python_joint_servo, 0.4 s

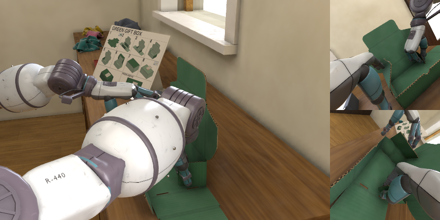R joints 56 40 -54 96 65 -58 -52, 690 -120 30, 28 -11 -96, 9 99 -9, 0, tips 23 46 153, 28 65 155, 7 60 150. L joints 19 28 -27 123 -4 -48 32, 623 93 102, 47 -12 -88, -85 22 -48, 119, tips 14 31 144, 28 -126 155, 5 -135 154. Torso joints 514. Base. Camera 406 -845 535, 28 88 -38, 95 -30 -1
right.servo_j([0.974, 0.690, -0.937, 1.674, 1.137, -1.011, -0.901])
right.gripper.move(0.000)
right.move_thumb(0.023, 0.046, 0.153)
right.move_index(0.028, 0.065, 0.155)
right.move_middle(0.007, 0.060, 0.150)
left.servo_j([0.328, 0.493, -0.478, 2.146, -0.064, -0.842, 0.552])
left.gripper.move(0.119)
left.move_thumb(0.014, 0.031, 0.144)
left.move_index(0.028, -0.126, 0.155)
left.move_middle(0.005, -0.135, 0.154)
torso.move(0.514)
base.move(0.000, 0.000, 0.000)

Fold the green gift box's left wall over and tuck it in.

right.servo_j([0.973, 0.689, -0.939, 1.669, 1.140, -1.009, -0.907])
right.move_thumb(0.026, 0.075, 0.141)
right.move_index(0.029, 0.048, 0.147)
right.move_middle(0.007, 0.053, 0.146)
left.servo_j([0.322, 0.350, -0.487, 2.192, -0.225, -1.106, 0.594])
left.move_thumb(0.014, 0.032, 0.143)
left.move_index(0.034, -0.142, 0.148)
left.move_middle(0.006, -0.134, 0.154)
